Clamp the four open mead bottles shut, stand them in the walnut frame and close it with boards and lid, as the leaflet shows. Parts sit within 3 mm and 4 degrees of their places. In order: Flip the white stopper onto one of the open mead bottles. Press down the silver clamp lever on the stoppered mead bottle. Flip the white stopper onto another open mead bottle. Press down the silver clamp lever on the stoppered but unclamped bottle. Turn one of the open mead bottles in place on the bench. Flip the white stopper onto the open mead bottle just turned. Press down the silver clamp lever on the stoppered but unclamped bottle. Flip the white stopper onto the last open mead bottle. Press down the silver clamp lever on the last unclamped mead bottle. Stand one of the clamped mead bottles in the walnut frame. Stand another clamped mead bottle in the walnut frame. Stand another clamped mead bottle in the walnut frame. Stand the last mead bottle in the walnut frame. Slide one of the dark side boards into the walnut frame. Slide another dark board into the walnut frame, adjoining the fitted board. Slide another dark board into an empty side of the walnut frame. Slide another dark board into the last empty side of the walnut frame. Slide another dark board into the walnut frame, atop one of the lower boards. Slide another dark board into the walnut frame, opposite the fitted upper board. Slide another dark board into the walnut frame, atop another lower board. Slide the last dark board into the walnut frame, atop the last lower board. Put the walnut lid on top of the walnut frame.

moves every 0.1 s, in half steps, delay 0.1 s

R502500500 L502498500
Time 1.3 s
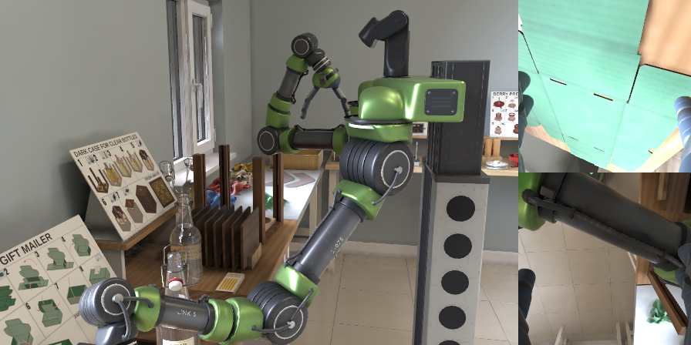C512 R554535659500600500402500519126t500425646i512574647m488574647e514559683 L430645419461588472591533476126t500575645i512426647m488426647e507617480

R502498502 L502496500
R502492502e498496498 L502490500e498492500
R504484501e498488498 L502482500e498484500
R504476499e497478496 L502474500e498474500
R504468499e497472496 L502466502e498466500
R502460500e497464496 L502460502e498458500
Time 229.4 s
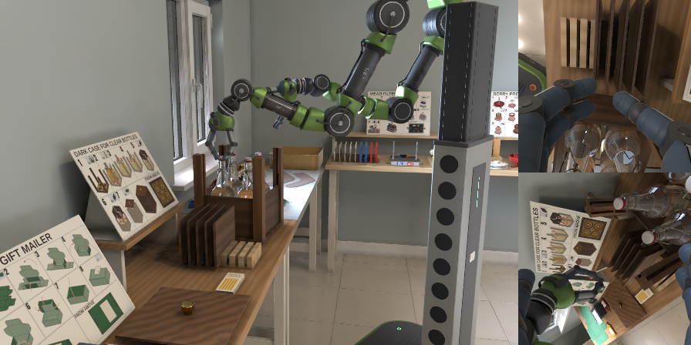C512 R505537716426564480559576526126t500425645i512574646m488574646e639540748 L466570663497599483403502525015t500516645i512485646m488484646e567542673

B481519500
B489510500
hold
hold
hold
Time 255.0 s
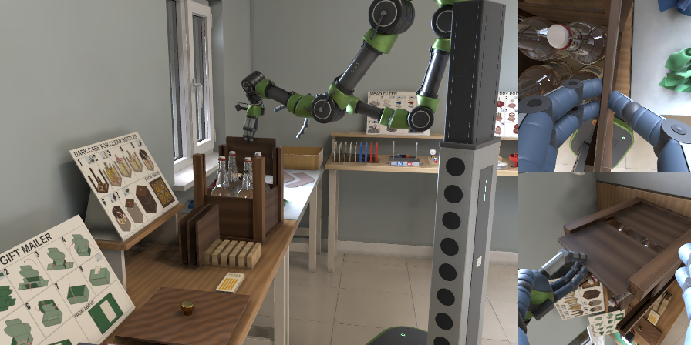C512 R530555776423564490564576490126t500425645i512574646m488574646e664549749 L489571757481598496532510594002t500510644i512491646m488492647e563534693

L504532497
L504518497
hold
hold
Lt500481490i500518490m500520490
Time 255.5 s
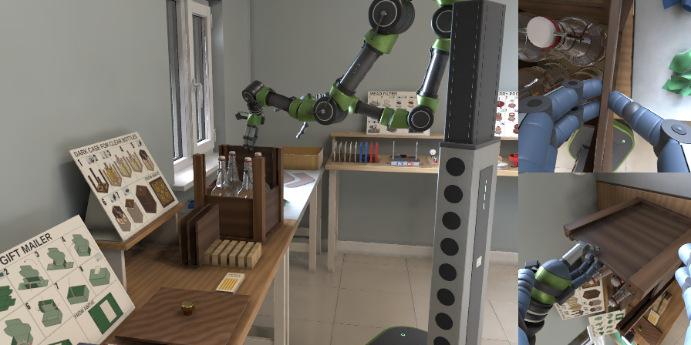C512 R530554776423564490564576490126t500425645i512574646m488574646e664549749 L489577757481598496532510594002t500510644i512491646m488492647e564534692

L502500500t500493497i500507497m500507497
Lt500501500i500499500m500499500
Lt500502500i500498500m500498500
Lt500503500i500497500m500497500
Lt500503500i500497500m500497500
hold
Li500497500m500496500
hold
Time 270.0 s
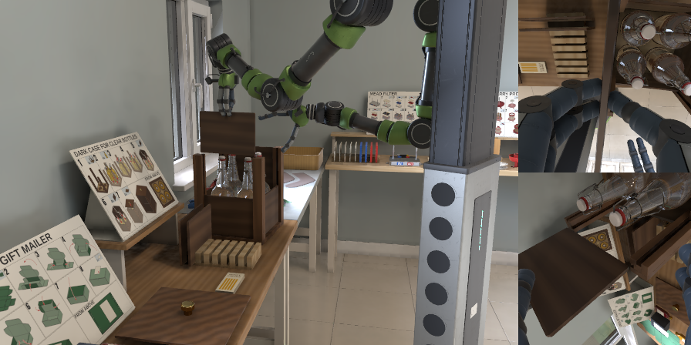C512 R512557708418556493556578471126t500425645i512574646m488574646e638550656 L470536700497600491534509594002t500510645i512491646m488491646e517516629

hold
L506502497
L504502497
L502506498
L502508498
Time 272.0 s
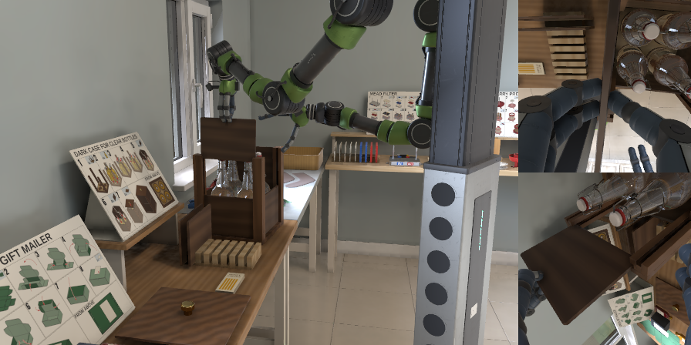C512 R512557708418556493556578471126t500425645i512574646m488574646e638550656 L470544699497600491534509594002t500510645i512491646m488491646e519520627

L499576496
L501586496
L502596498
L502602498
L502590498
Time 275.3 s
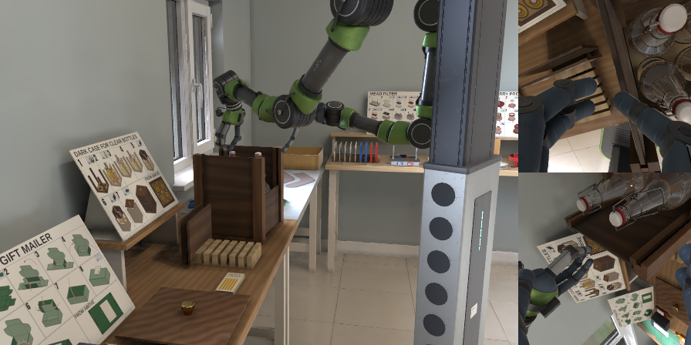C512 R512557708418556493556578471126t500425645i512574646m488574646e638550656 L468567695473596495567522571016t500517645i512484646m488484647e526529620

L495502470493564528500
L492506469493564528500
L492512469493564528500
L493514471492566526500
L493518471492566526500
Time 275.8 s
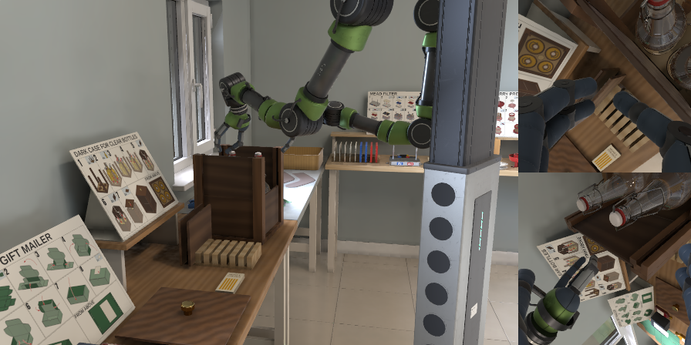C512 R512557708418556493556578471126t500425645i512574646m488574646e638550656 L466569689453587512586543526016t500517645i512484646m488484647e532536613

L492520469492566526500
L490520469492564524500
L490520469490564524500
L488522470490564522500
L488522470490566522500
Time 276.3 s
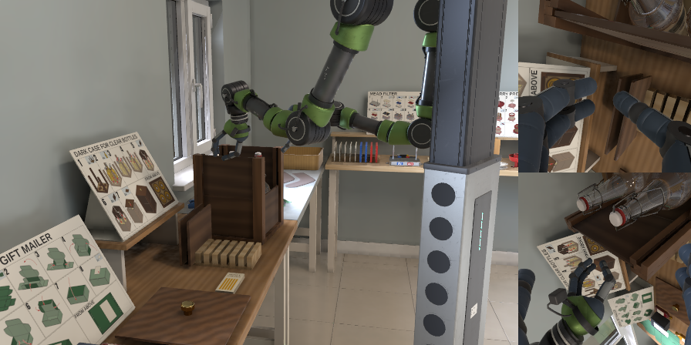C512 R512557708418556493556578471126t500425645i512574646m488574646e638550656 L464573683448580530580558484016t500517645i512484646m488484647e535540607

L487524470490566522500
L487524472488566522500
L489524472485564521500
L487524472485564519500
L489524472485566519500
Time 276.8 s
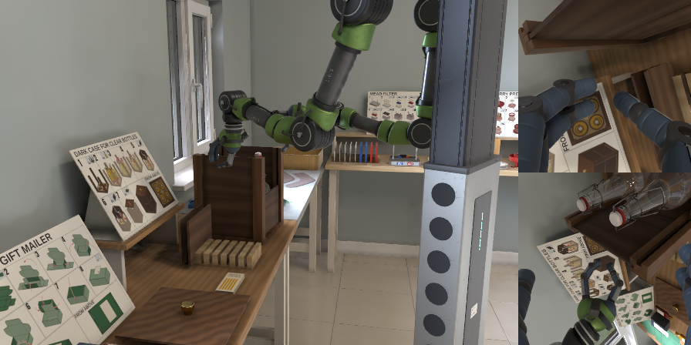C512 R512557708418556493556578471126t500425645i512574646m488574646e638550656 L461579677456575550547566442016t500517645i512484646m488484647e538543600

L485524472485566519500
L485524472483566519500
L485524474483566519500
L485524474483566517500
L485522474481566518500
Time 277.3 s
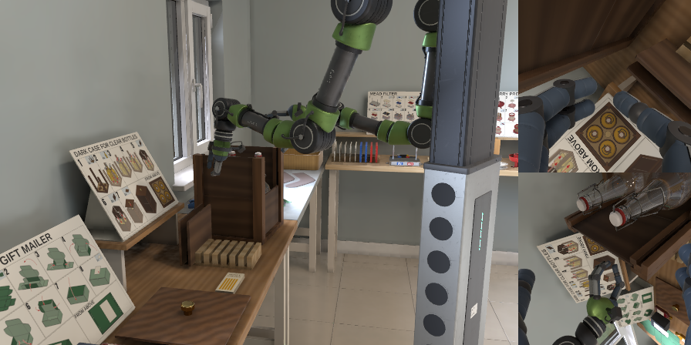C512 R512557708418556493556578471126t500425645i512574646m488574646e638550656 L458584672472576558506562422016t500517645i512484646m488484647e537543598

L485522474479564518500
L486522476479564518500
L484522478479564518500
L484522478478566516500
L484522478477566516500
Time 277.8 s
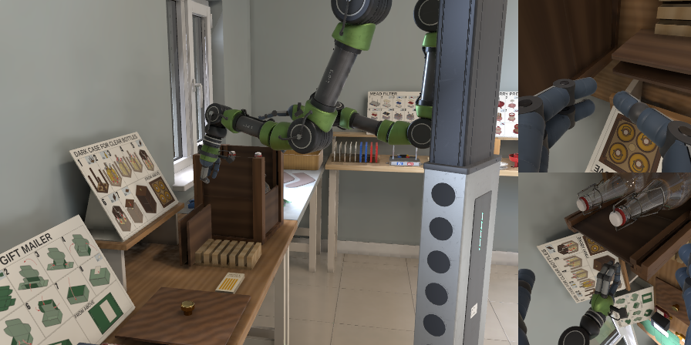C512 R512557708418556493556578471126t500425645i512574646m488574646e638550656 L454589667491583555459548422016t500517645i512484646m488484647e535543597

L486522480477564516500
L486524480477564516500
L487522482477564516500
L487522482475564517500
L487522484475562519500
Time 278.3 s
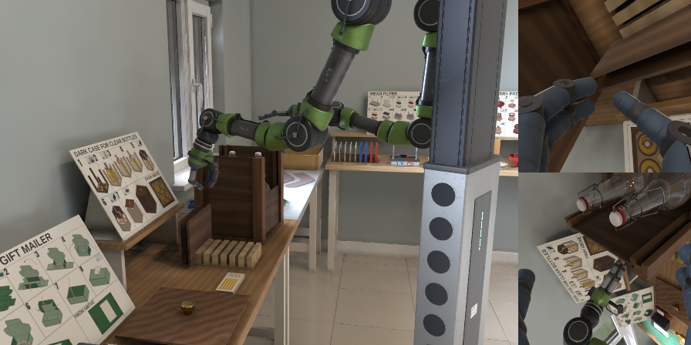C512 R512557708418556493556578471126t500425645i512574646m488574646e638550656 L450596662506592538417526450016t500517645i512484646m488484647e532541598

L487524486475562519500
L489526486475562519500
L490524488473562517500
L492524487473562517500
L492524489475560517500
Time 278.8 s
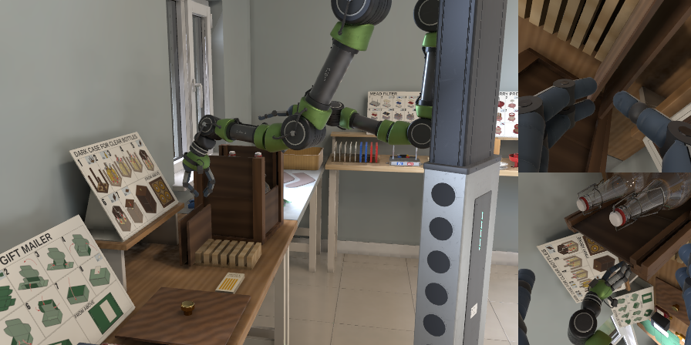C512 R512557707418556493556578471126t500425645i512574646m488574646e638550656 L447602658507599515401508492016t500517645i512484646m488484647e531541600

L494526491477556516500
L497532494484540511500
L500536498491522508500
L502526498
L502512498
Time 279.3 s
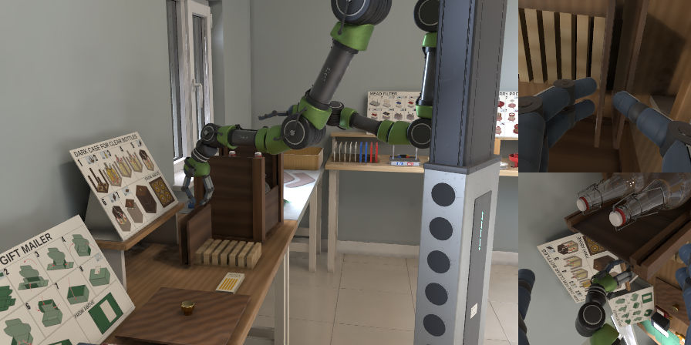C512 R512557707418556493556578471126t500425645i512574646m488574646e638550656 L446609657500600500403500523016t500517645i512484646m488484647e531540600

hold
L502500500500500500500
L502498500
L502498500
L502500500
L506508499
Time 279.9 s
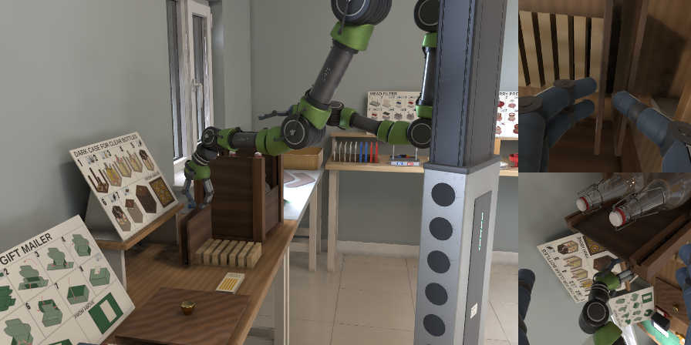C512 R512557708418556493556578471126t500425645i512574646m488574646e638550656 L446610657500600500403500524016t500517645i512484646m488484647e531540600

L508518501
L508526501
L506528501
L504526499
L502524500
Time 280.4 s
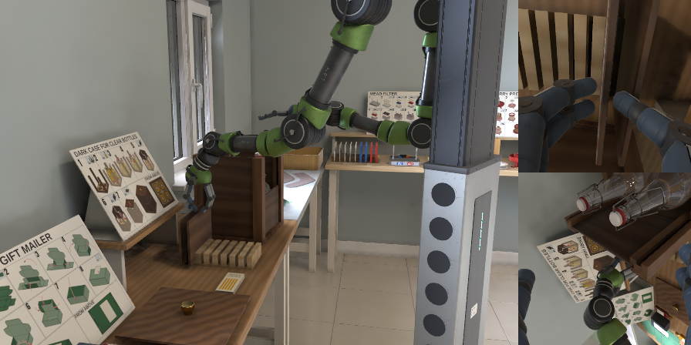C512 R512557708418556493556578471126t500425645i512574646m488574646e638550656 L447615657500600500403500524016t500517645i512484646m488484647e531540601

L502516498
hold
hold
hold
hold
R513512502500502498500 L502498500t500496501i500504501m500505500
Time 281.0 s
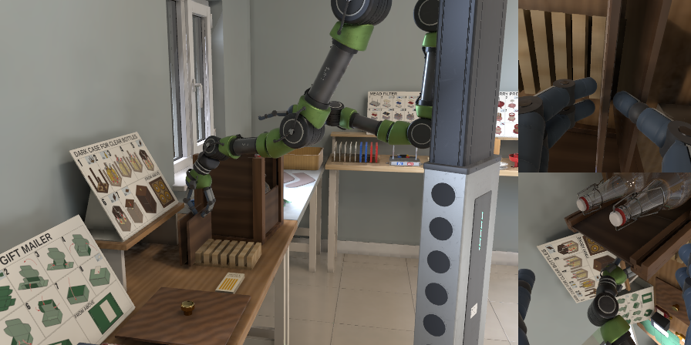C512 R512557707418556493556578471126t500425645i512574646m488574646e638550656 L447617657500600500403500524016t500517645i512484646m488484647e530540601

R526528508499506496500
R548542520497510494500 Lt500495500i500505500m500505500
R571546532497516494500 Lt500494500i500506500m500506500
R596536546496524499500 Lt500494500i500506500m500506500
R612518557496530503500 Lt500498499i500501499m500502499
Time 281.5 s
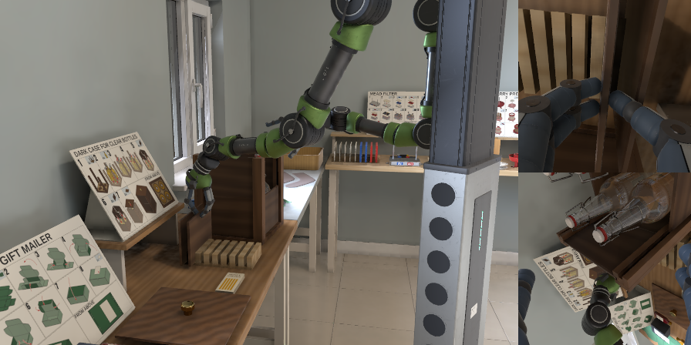C512 R523565713419559500555575464126t500425645i512574646m488574646e644550651 L447617657500600500403500524005t500512647i512490648m488490648e530540601

R613494573499532508500 Lt500488493i500509495m500509495
R600474584500532510500 L502496500t500477486i500518490m500518490
R575462592500530510500 L500486500t500471481i500524487m500524487
R553458592500528510500 L498470500
R534464577501522508500 L498450500t500473483
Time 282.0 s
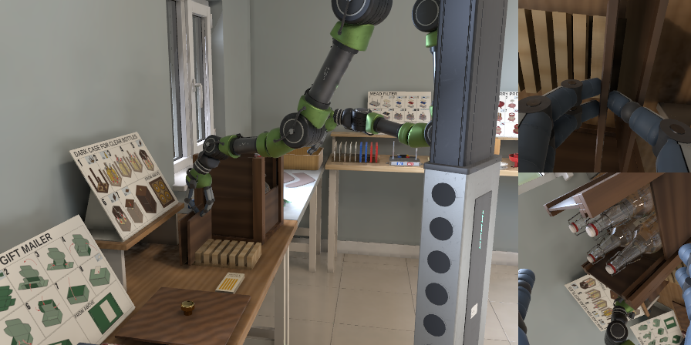C512 R543560732417553518540578452126t500425645i512574646m488574646e648550644 L447616657500600500403500524002t500509644i512490646m488491646e530540601

R523472559501516506500 L500428500
R514482532 L510402498500500498500
L520382500497498496500
L531368501497498496500
L535362504497498496500
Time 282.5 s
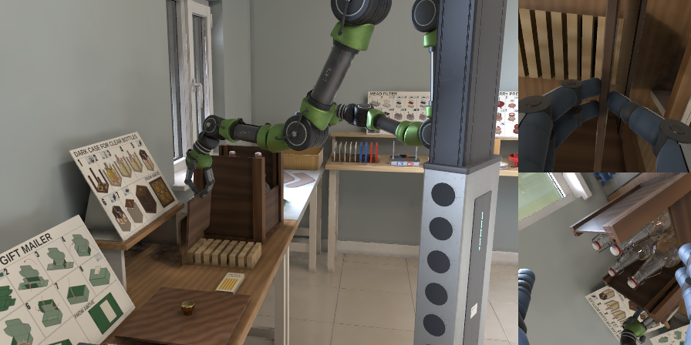C512 R546557740417551524534579450126t500425645i512574646m488574646e646550646 L448598657501600499403501523002t500509644i512490646m488490646e533541599

L538358505500496498500
L540358509
L543358513502496502500
L543358515
L546360520503496504500
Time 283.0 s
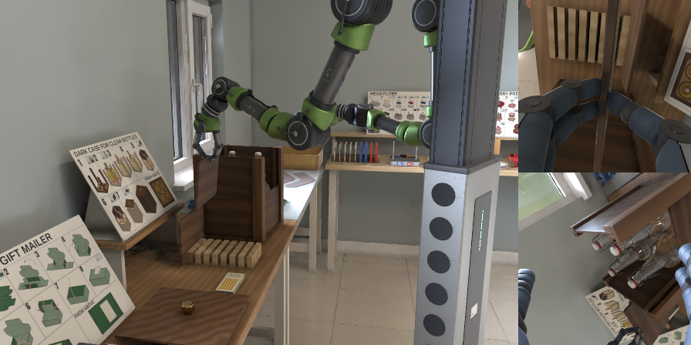C512 R546557740417551524534579450126t500425645i512574646m488574646e646550646 L458564660501600500402500521002t500509644i512490646m488490646e534541602

L549362524503496504500
L557368537503498504500
L564378550502500502500
L575400570502502500500t500474485m500524487
L583424587500504498500
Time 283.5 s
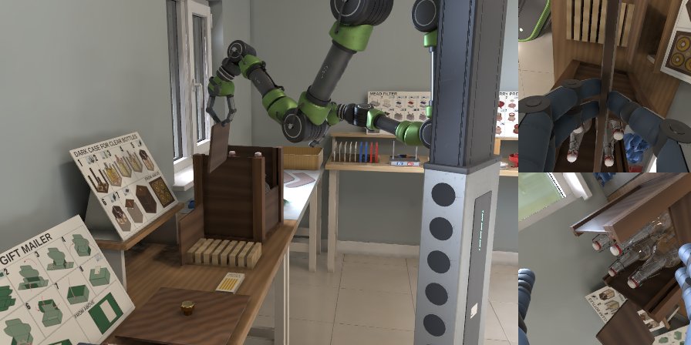C512 R546557740417551524534579450126t500425645i512574646m488574646e646550646 L470536669498600503402497519002t500509644i512490646m488490646e532536613

L589452600499508496500
L590472608497510494500
L589488612497510494500
L589498614497510492500
L587506614497510492500
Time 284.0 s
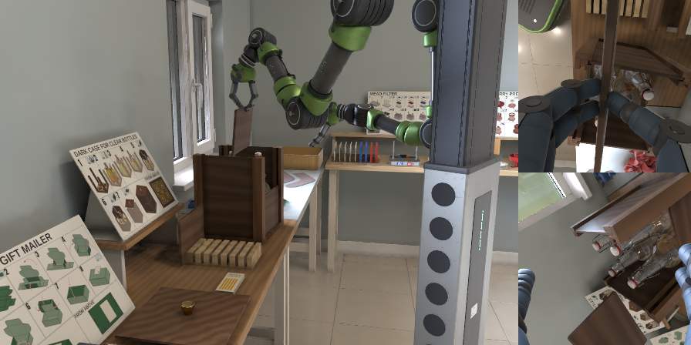C512 R546557740417551524534579450126t500425645i512574646m488574646e646550646 L489531693502600500403502526002t500509644i512490646m488491646e537529628

L587510612496510491500
L581512603497510492500
L571512591499508492500
L552514566499506494500
L534518541
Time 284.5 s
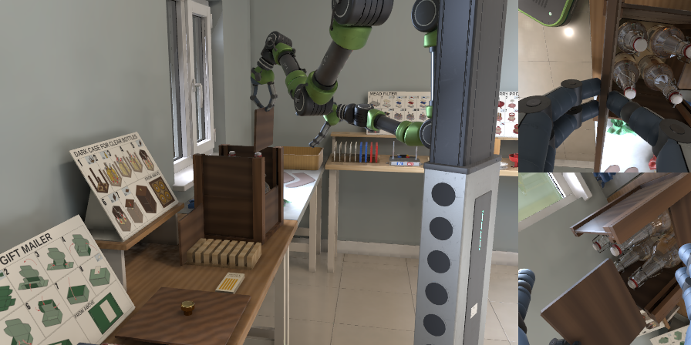C512 R546557740417551524534579450126t500425645i512574646m488574646e646550646 L506534715508600497406508532002t500509644i512490646m488491646e543520640

L517514517500502498500
R499498496
hold
hold
L499496496502500500500
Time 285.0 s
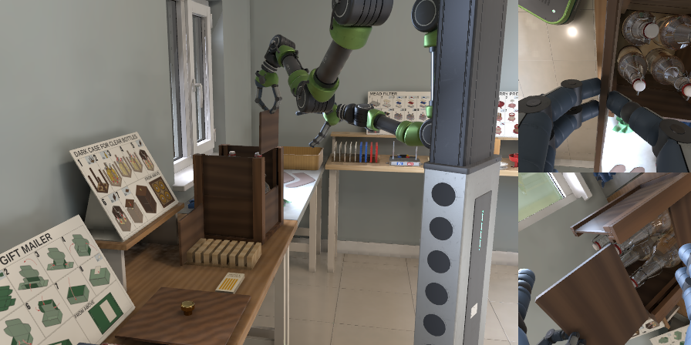C512 R546557740417551524534579450126t500425645i512574646m488574646e646550646 L508536718508600496406509533002t500509644i512490646m488491646e543519641

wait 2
L499498496
hold
R499498496
R499498494 L497498494t500475485i500524486m500525486
hold
R499498494
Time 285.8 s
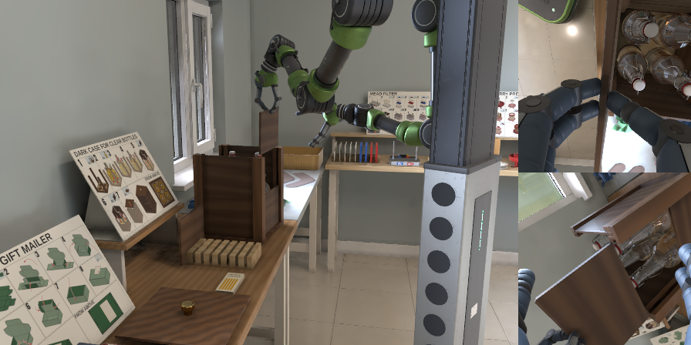C512 R546557740417551524534579450126t500425645i512574646m488574646e646550646 L508536718509600497406509533002t500509644i512490646m488491646e543519641

hold
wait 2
L502498498
L504500497
L504500497500502500500
L504500497
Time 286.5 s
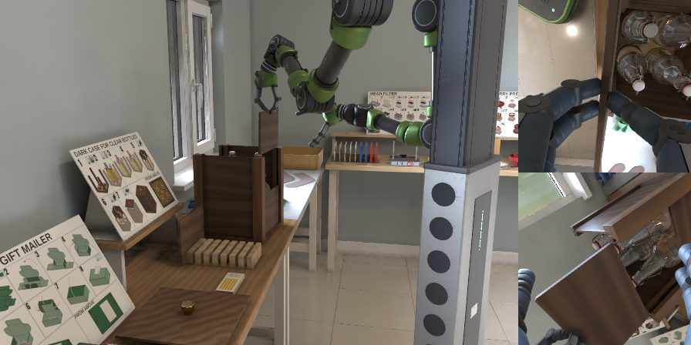C512 R545557740417551524534579450126t500425645i512574646m488574646e646550646 L508536718509600497406509533002t500509644i512490646m488491646e543520641

hold
L502500498
L502502498
L502504498
L501506496
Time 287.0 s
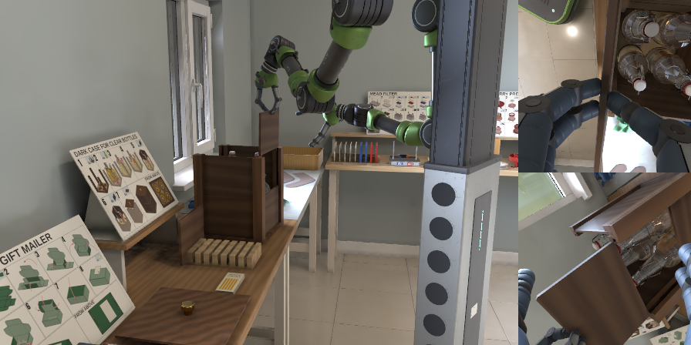C512 R545557740417551524534579450126t500425645i512574646m488574646e646550646 L508537718509600497406509534002t500509644i512490646m488491646e544520641

L501508496
L501512496
L499512496
L499508496t500476486i500524487
hold
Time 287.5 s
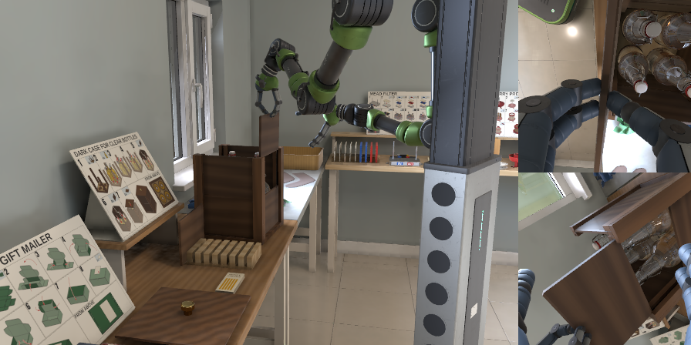C512 R545557740417551524534579450126t500425645i512574646m488574646e646550646 L508540718509600497406509534002t500509644i512490646m488491646e544521640

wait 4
L502496498
hold
hold
L501516496
L499536496
L497556496
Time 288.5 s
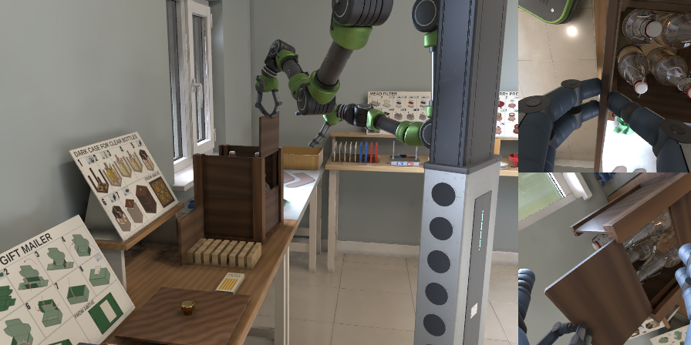C512 R545557740417551524534579450126t500425645i512574646m488574646e646550646 L509543718509600497406509534002t500509644i512491646m488491646e544522639

L495564497
L497576494
L499584496
L501596496
L501602496
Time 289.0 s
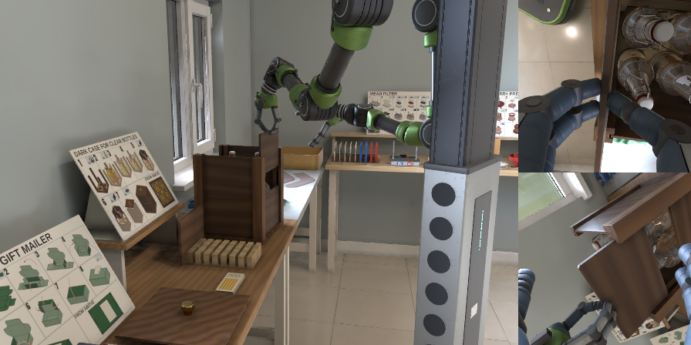C512 R545557740417551524534579450126t500425645i512574646m488574646e646550646 L508560718509600496406510534002t500509644i512491646m488491646e545526635

L501592496
L499572496
L499548496
L499532496
L501518496t500476487m500526485
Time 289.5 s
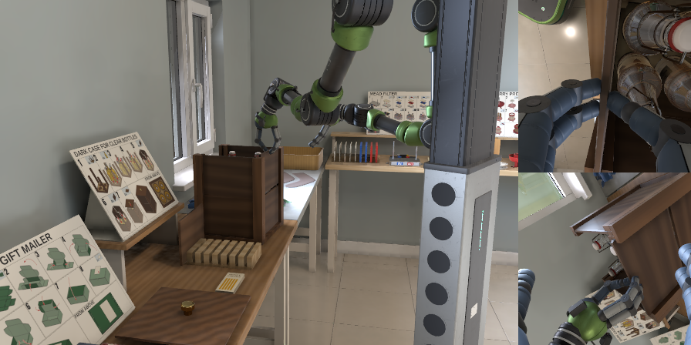C512 R545557740417551524534579450126t500425645i512574646m488574646e646550646 L508575718509600497406509534002t500509644i512491646m488491646e546528632

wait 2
Lt500481491i500519491m500520490
Lt500493497i500507497m500507497
Lt500501500i500499500m500499500
Lt500502500i500498500m500498500
Lt500503500i500497500m500497500
Lt500503500i500497500m500497500
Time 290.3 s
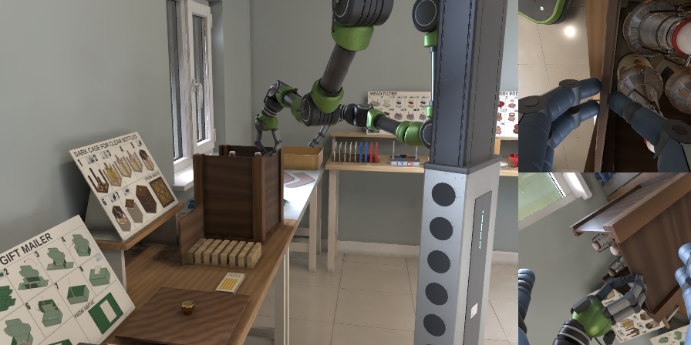C512 R545557740417551524534579450126t500425645i512574646m488574646e646550646 L508577718509600497406509534007t500512645i512488646m488488647e546529632

hold
Lt500502500i500498500m500497500
Lt500502500i500498500
hold
L500496498t500502501
L500480498
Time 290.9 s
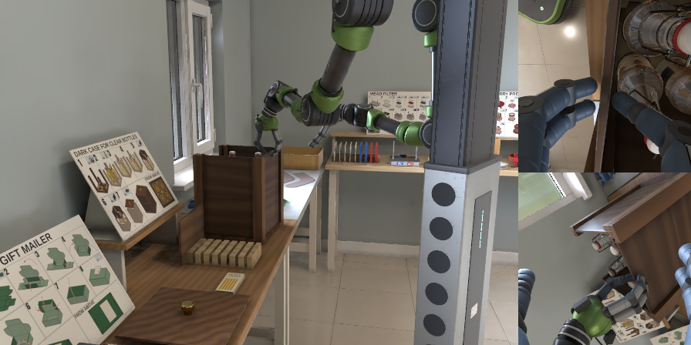C512 R545557740417551524534579450126t500425645i512574646m488574646e646550646 L508577718509600497406509534015t500516645i512485647m488485647e546529632

L497462494
L482446481
L462444460502498500500
L434454437502496498500
L412470418502496498500
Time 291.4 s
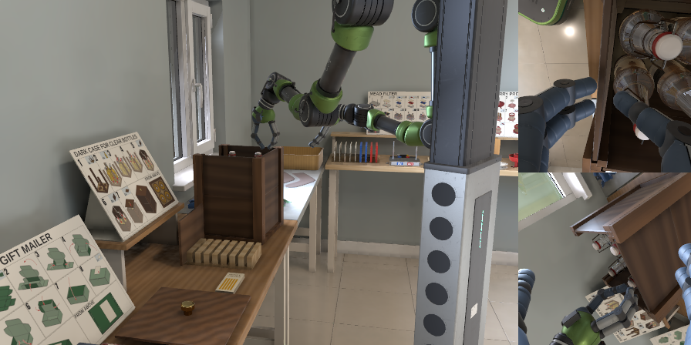C512 R546557740417551524534579450126t500425645i512574646m488574646e646550646 L502567713509600498406509533016t500517646i512484647m488484647e544530629

L398486406500496498500
L395500403500496500500
L395510403500496500500
L398522404500496502500
L400536408501496504500
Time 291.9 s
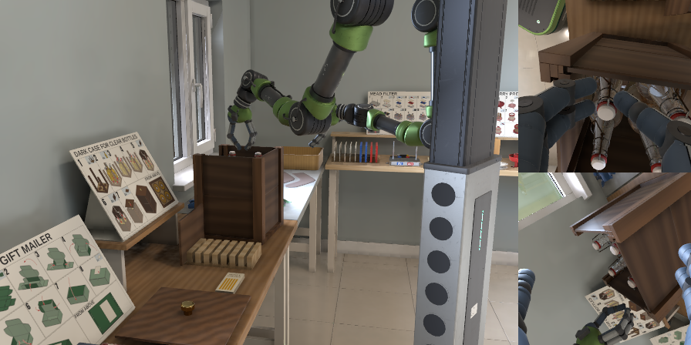C512 R545557739417551524534579450126t500425645i512574646m488574646e646550646 L479568692510600499405510530016t500517646i512484647m488484647e536535618

L403550414501496504500
L406562417501494506500
L409570421501494506500
L411578422499496508500
L416582426499496508500
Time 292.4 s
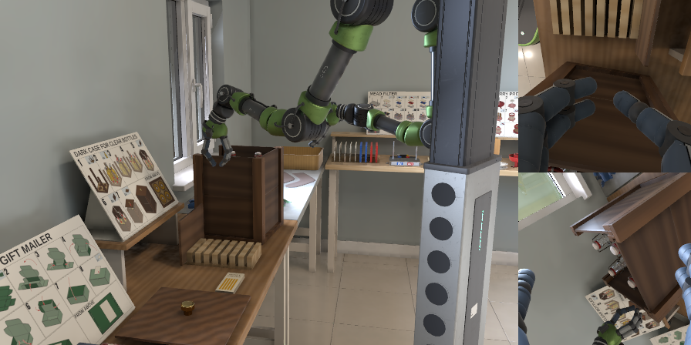C512 R545557739417551524534579450126t500425645i512574646m488574646e646550646 L460580676507600499404507527016t500517646i512484647m488484647e532537610

L418588429499496508500
L423590432501496508500
L435590441501496508500
L447586453501498508500
L468574469501498506500
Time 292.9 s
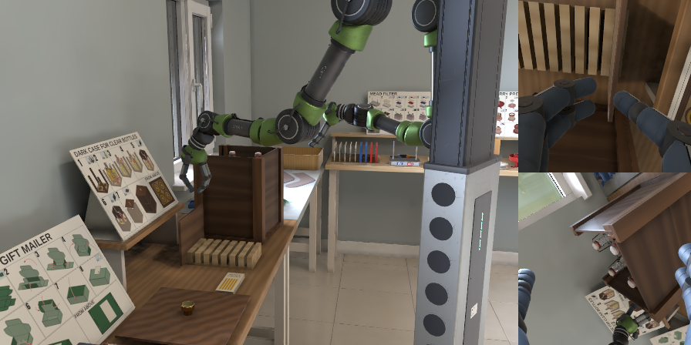C512 R545557739417551524534579450126t500425645i512574646m488574646e646550646 L441601660502600499403502524016t500517646i512484647m488484647e526537604

L485558484
L497534494
hold
hold
hold
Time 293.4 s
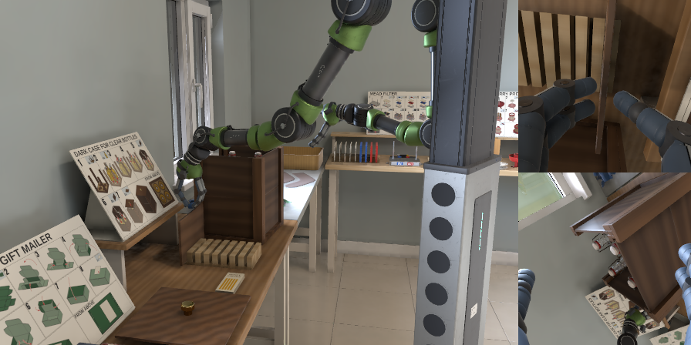C512 R545557739417551524534579450126t500425645i512574646m488574646e646550646 L439609658500600499403500523016t500517646i512484647m488484647e524536604

hold
hold
L502498500
L502498502
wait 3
L504508497
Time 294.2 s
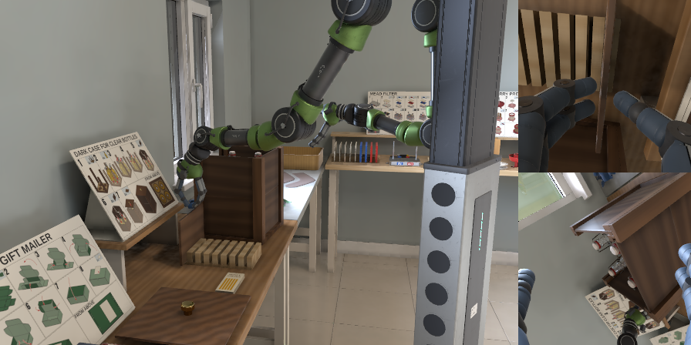C512 R545557739417551524534579450126t500425645i512574646m488574646e646550646 L439609659500600499403500523016t500517646i512484647m488484647e524536604

L505520495502498500500
L505528493
L503530495
L501528496
L502526498
